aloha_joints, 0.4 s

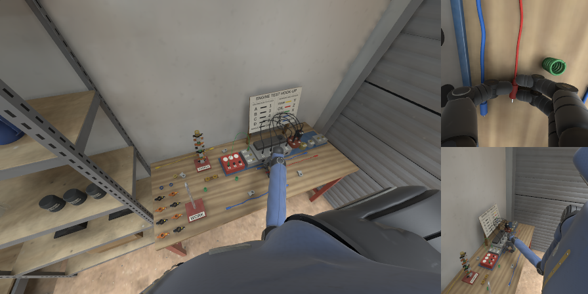R joints 6 4 35 89 -6 -95 149, 587 -591 -6, 0 -1 -100, -100 -3 0, 4, tips 0 -15 157, 15 11 159, -15 13 159. Torso joints 926. Base. Camera 128 -32 1011, 62 -21 -75, -33 -94 0
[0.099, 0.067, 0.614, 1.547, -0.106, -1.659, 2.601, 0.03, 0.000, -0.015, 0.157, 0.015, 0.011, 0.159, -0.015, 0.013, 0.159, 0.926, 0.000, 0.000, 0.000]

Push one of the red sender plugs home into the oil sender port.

[0.100, 0.062, 0.619, 1.594, -0.102, -1.701, 2.588, 0.00, 0.000, -0.001, 0.148, 0.015, -0.001, 0.153, -0.015, 0.001, 0.153, 0.926, 0.000, 0.000, 0.000]
